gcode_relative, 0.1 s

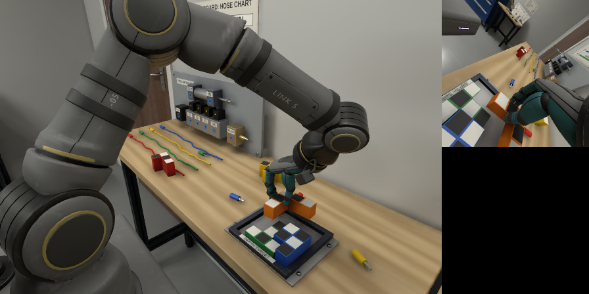R 441 -30 75, 2 1 -100, 3 100 1, 20, tips 9 24 106, 17 56 107, 4 57 108. Base. Camera 67 -313 407, 56 72 -42, 78 -62 -3

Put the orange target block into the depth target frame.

G91 G1 X0.1 Y-0.3 Z-0.6 A0.0 B0.0 C0.0 S5.0
